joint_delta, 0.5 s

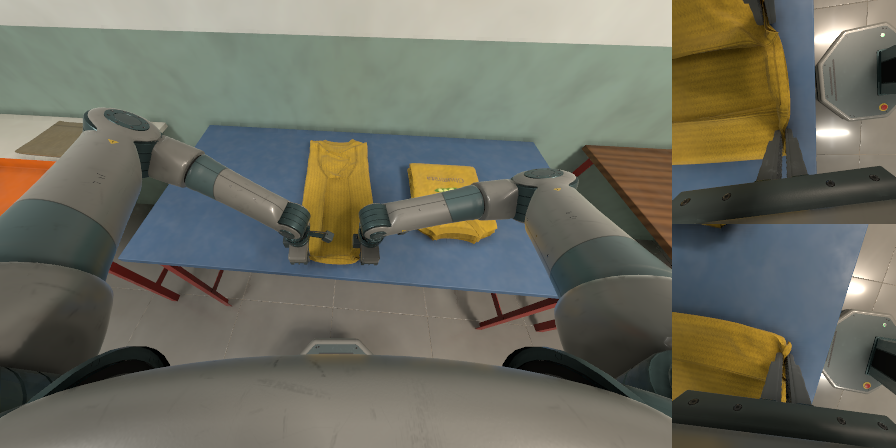R joints 68 29 -105 119 -126 78 7, 455 -93 16, 11 0 -99, -99 1 -11, 7. L joints 84 23 -127 119 57 -61 17, 457 102 15, 10 -1 -99, -99 1 -10, 7. Torso joints 800. Base. Head 0 56. Camera 125 0 713, 56 0 -83, 0 -100 0

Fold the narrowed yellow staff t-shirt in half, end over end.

R500500500494501497495500 L501500500494505503494499 B500500500 E501500
